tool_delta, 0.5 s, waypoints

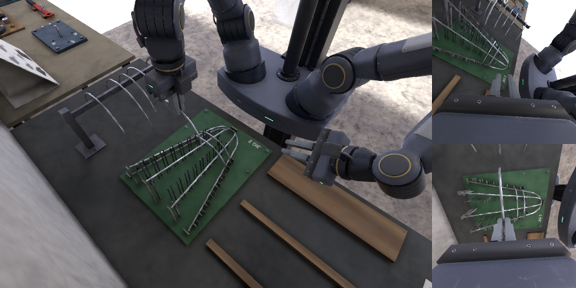R -101 419 417, -1 100 0, 66 0 75, 4. L 174 474 331, -59 51 62, 43 -45 78, 13. Base. Camera 684, -1 81 59, 100 1 0

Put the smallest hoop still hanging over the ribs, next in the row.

R452527595500500500496 L500500500 B500500500
